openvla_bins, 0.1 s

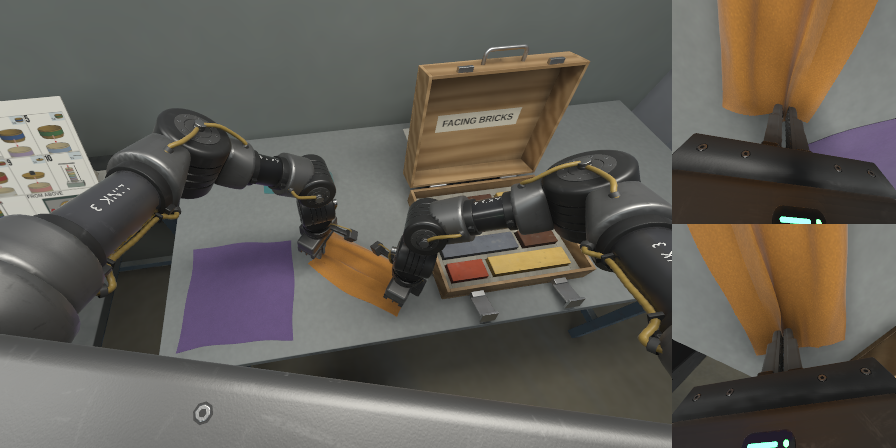R 154 175 793, 0 53 85, 52 -72 46, 3. L -45 76 856, 0 54 84, -52 72 -47, 7. Base. Head 7 57. Camera 777, 0 -54 -84

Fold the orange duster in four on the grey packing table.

128 129 128 128 128 128 20 128 128 128 128 128 128 20 128 128 128 128 128
